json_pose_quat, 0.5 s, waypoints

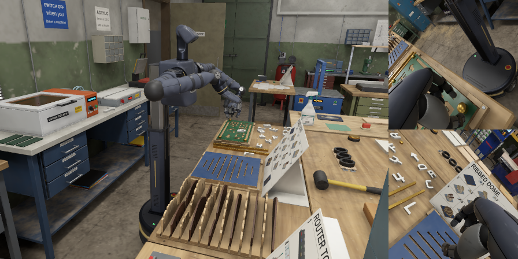R 426 -290 272, 0 0 -100, 96 29 0, 19, tips 15 23 125, 15 71 125, 6 44 74, -10 40 66, -21 39 59. L 306 426 60, -1 -4 -100, 40 91 -4, 19, tips 15 -22 124, 16 -68 126, 7 -44 66, -10 -41 59, -22 -41 53. Base. Camera 620 -1650 653, -27 91 -32, 96 29 2
{"right": {"position": [0.426, -0.290, 0.272], "rotation": [0.001, 0.594, 0.805, 0.000], "gripper": 0.019, "thumb": [0.015, 0.023, 0.125], "index": [0.015, 0.071, 0.125], "middle": [0.006, 0.044, 0.074], "ring": [-0.010, 0.040, 0.066], "little": [-0.021, 0.039, 0.059]}, "left": {"position": [0.306, 0.426, 0.060], "rotation": [0.003, -0.206, -0.978, 0.019], "gripper": 0.019, "thumb": [0.015, -0.022, 0.124], "index": [0.016, -0.068, 0.126], "middle": [0.007, -0.044, 0.066], "ring": [-0.010, -0.041, 0.059], "little": [-0.022, -0.041, 0.053]}, "base": [0.000, 0.000, 0.000]}

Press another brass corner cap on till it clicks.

{"right": {"gripper": 0.020, "thumb": [0.015, 0.022, 0.124]}, "left": {"position": [0.305, 0.425, 0.062], "gripper": 0.018, "thumb": [0.015, -0.024, 0.124], "index": [0.015, -0.070, 0.126], "middle": [0.006, -0.043, 0.074], "ring": [-0.010, -0.040, 0.065], "little": [-0.021, -0.040, 0.058]}}
